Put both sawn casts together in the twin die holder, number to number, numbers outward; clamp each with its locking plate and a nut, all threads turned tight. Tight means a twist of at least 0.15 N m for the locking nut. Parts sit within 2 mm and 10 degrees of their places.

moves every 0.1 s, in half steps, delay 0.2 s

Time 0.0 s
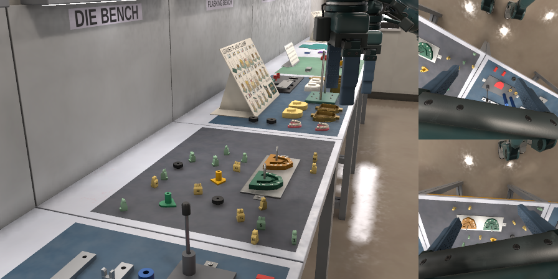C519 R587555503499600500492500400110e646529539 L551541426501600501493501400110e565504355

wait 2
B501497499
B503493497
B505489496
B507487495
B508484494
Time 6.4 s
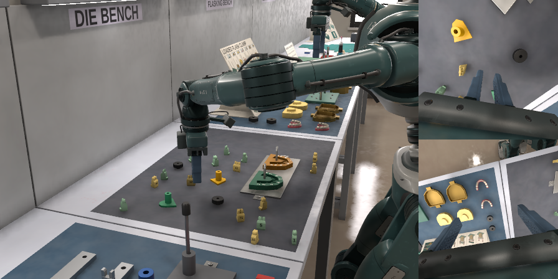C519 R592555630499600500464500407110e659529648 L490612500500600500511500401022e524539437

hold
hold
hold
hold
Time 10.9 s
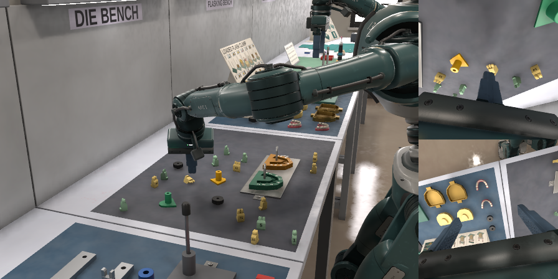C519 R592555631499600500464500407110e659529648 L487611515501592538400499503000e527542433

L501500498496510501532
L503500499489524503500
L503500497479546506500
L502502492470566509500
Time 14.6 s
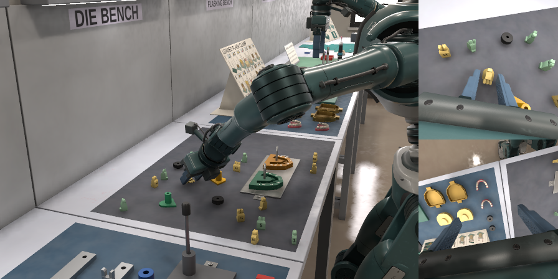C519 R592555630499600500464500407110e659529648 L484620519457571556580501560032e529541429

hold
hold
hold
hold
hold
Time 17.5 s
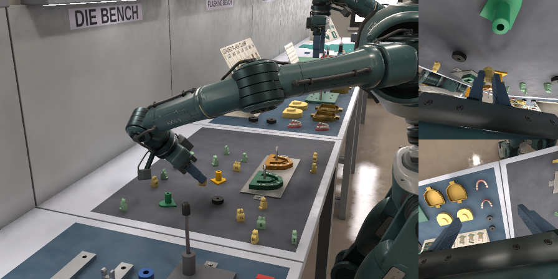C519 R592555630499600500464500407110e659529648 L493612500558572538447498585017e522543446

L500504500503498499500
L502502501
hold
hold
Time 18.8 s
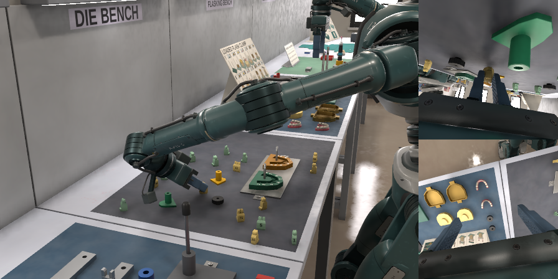C519 R592555630499600500464500407110e659529648 L494617500560563549437499578017e523551446

L500500500
hold
hold
hold
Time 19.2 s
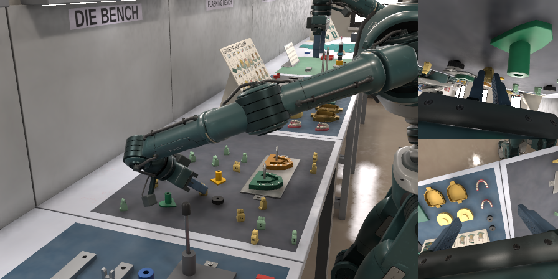C519 R592555630499600500464500407110e659529648 L494618500560563549437499578017e523552447

hold
hold
L500500500500500500513
hold
hold
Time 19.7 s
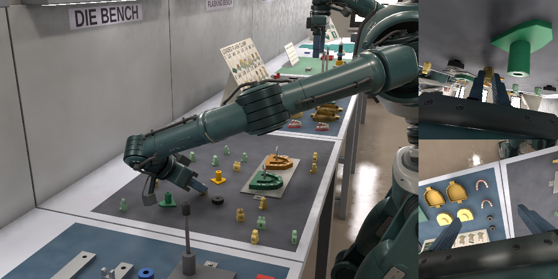C519 R592555630499600500464500407110e659529648 L494618500560563549437499578017e523552446

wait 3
L500498500
L500486500
L500472500
L497454501499500502500
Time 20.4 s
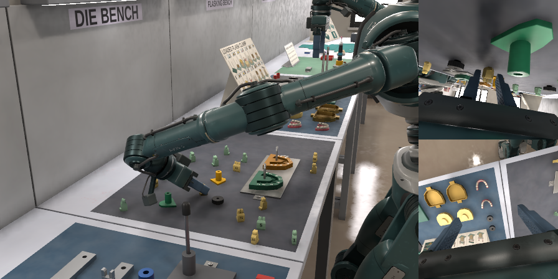C519 R592555630499600500464500407110e659529648 L494618500560563549437499578030e523552446

L494444504497498503500
L479458512489492513500
L462482519480486523500
L443500526468480534500e489456513
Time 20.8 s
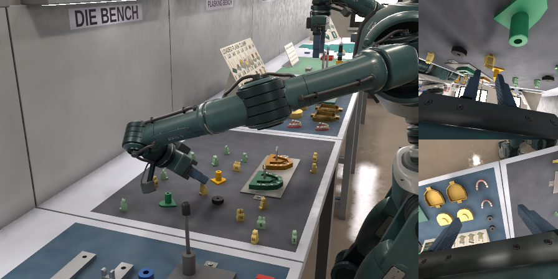C519 R592555630499600500464500407110e659529648 L493609500559565549437499578030e524547442

L431508532460476540492e486450531
L424510534455474542500
L424512532453474542500
L428514529454474538500
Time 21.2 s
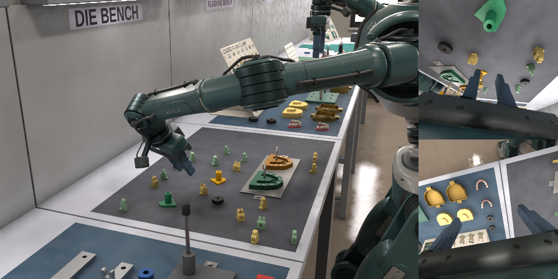C519 R592555630499600500464500407110e659529648 L482608505537585539427500569027e522539445

L433516525455476534500
L450516518465482524500
L467510512476488515500
L484506503487494508500
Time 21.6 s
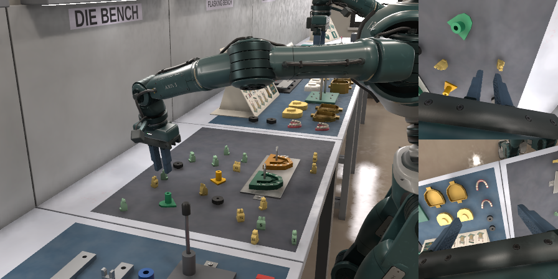C519 R592555630499600500464500407110e659529648 L467611511508599511416500554022e519533460

hold
hold
hold
L499508502
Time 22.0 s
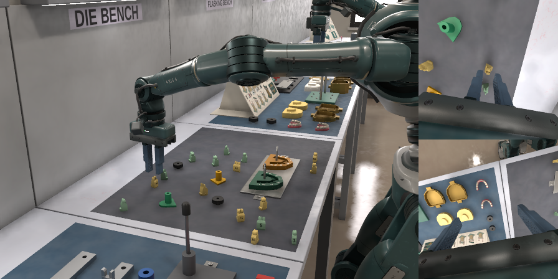C519 R592555630499600500464500407110e659529648 L463612512500600500413500549022e518534468

L501514503501500498500
L502518501
L503518499
L500516500
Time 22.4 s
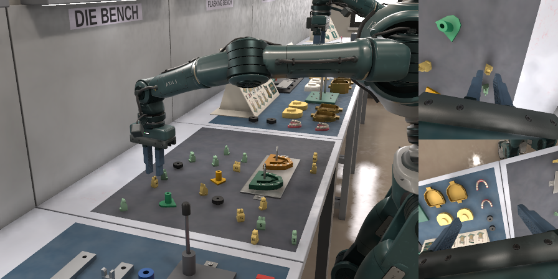C519 R592555630499600500464500407110e659529648 L463614513500600500413500549022e518535469

L500510500
L500504500
hold
L500500500500500500478
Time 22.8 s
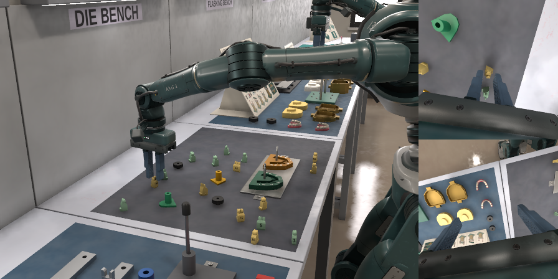C519 R592555630499600500464500407110e659529648 L463617513501600500413501550022e518537469

hold
hold
hold
hold
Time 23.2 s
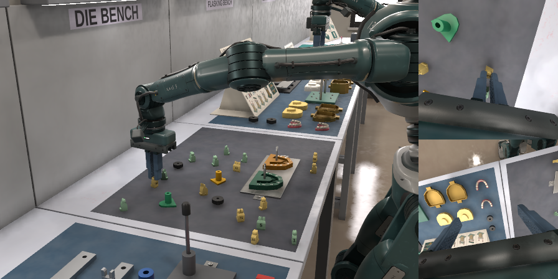C519 R592555630499600500464500407110e659529648 L463617512501600500413501550009e518537469

hold
hold
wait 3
L515486507500492500500e498478493
L537468514500482500500e499458479
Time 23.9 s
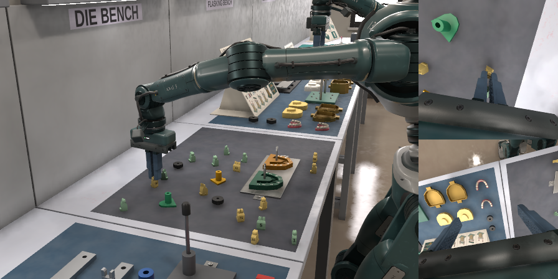C519 R592555630499600500464500407110e659529648 L463617513501600500413501550006e518537469

L569434527500468500500e502432463
L597412538500456500500e508414461
L616406546500446500500e513412473
L625418549501442498500e515424486
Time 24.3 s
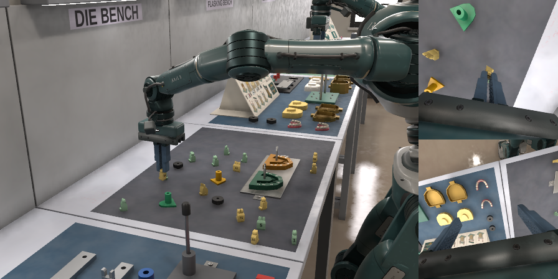C519 R592555631500600500464500407110e659529648 L468612515500600500409500542006e518529465

L627444549501440498500e516434503
L627472549501440498500
L628490552501440498500
L628498554501440498500
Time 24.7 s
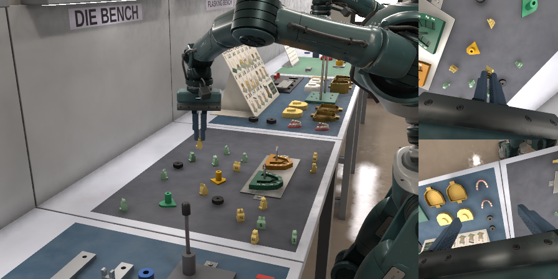C519 R592555630499600500464500407110e659529648 L495593527499600501400499499006e522512461

L626500551501440498500e516462560
L626502551502440501500e522460570
L624506551502442501500e525464578
L619514547501444498500e530474583
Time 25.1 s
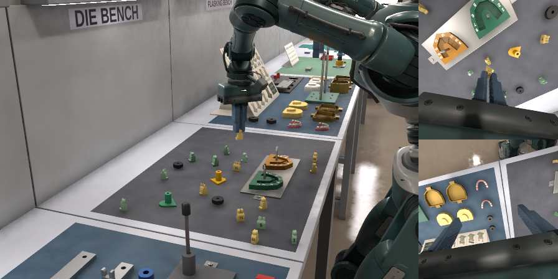C519 R592555630500600500464500407110e659529648 L521592538500600501409500457006e524504471

L595526537501454498500
L567538526500466500500
L536542514500480500500
L513542506
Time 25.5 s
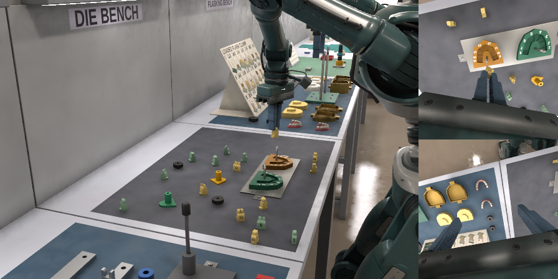C519 R592555631500600500464500407110e659529648 L545595548499600501432500427006e530498488

L501532503
L500522500
hold
hold
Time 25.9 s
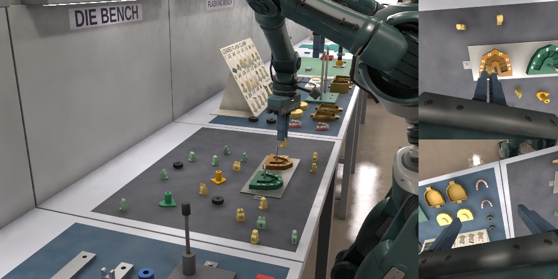C519 R592555630499600500464500407110e659529648 L550603550499600500439500421006e531502495

hold
L500508500
L502518501501500498500
L502526501
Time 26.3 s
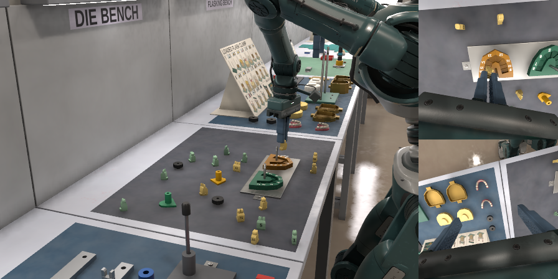C519 R592555630499600500464500407110e659529648 L550604550499600501439500421006e531502495

L500526500
L500522500
L500518500
L499512502
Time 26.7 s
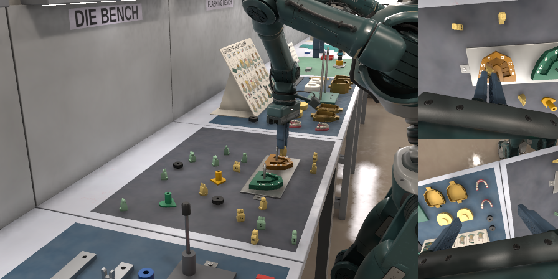C519 R592555630499600500464500407110e659529648 L550609550500600501439500421006e530505496

L499508502
L500508500e504500508
L501508498
hold
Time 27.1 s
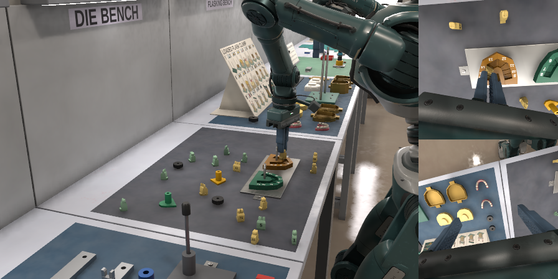C519 R592555630499600500464500407110e659529648 L550612550500600501439500421006e530507498

L500504500
hold
hold
hold
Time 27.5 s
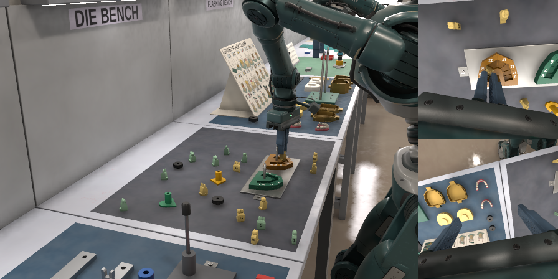C519 R592555630499600500464500407110e659529648 L550613550500600501439501421006e530507499

R497508497500504500460 L500500500500500500510
R491516489500510500460 L500500500500500500507
R474532469500532500460
R455544445500556500460e462460507 L500498500
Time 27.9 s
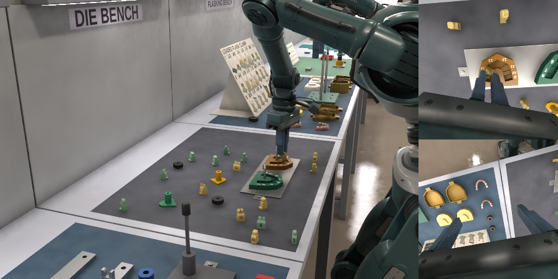C519 R592556630499600500462500408104e659529648 L550613550500600501439500421016e530507499

R436552425500578500460e430446509 L500488500
R424554410500592500460e404428505 L500474500
R418554402499600502460 L500458500
R419554398499604502460 L500444500500502500509
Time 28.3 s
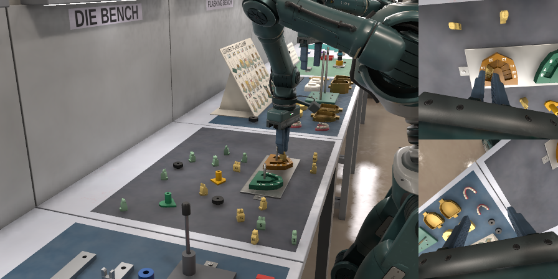C519 R582565618500600501426501433068e651521649 L550612550500600501439500421013e530507498

R417556398499604502467e355436466 L497452489
R416556397499604502500e350448452 L492472472500504500500
R414556396499606502500e350464437 L480490443500510500500
R412556394499610502500e354478424 L468498410500516500500
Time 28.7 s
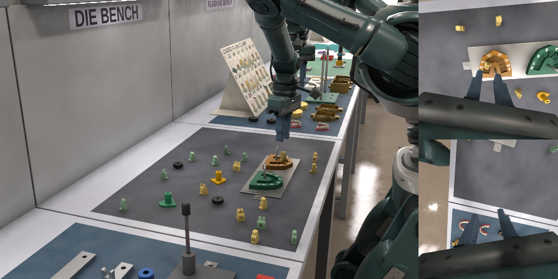C519 R567575600501600501400501491037e623506645 L550602550499600501438500422022e530501494

R413558392499610502500e363492410 L461500387500518500500e472504379
R413558392499610502500e374504401 L458500375501520498500e465538342
R413558392499610502500e387516394 L458502371499522497500e474570319
R410556393499610502500e400526388 L456504370498522499500e498584310
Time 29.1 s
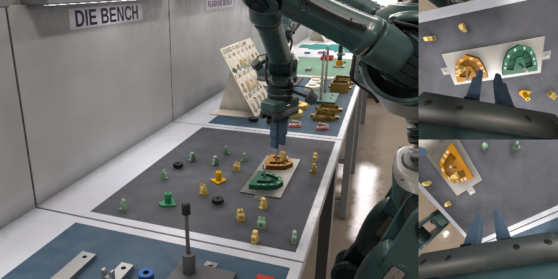C519 R548588576501600501429500570022e593500629 L543601529499600501429500429022e527499476

R412558394499610502500 L456514370499522502500e526594315
R412556394499610502500 L456526370499522502500e551590327
R420556403499600502500 L460536382497520501500e562576358
R434552418499584502500e457564413 L467542401498516499500e560562398
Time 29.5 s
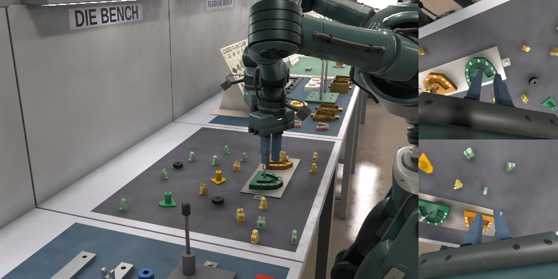C519 R532599556501600500490500599022e571506606 L536603505500600501420501440022e526516437

R455542444499558502500e472564449 L476538431498510499500e547540439
R474528471499532502500e486548479 L486526464e524520472
R488514492e494524494 L495514488497502501500
R496506499499504502500e498508499
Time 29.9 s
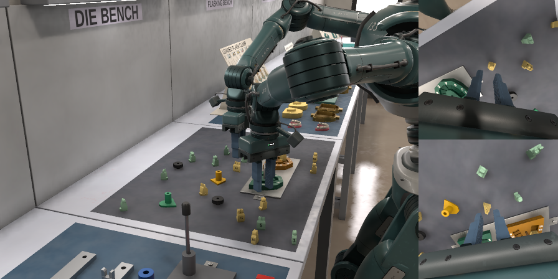C519 R518610539501600500550500586022e562518587 L529611483500600500413501450022e539529414

hold
R500500500
hold
R499502502 L500504500
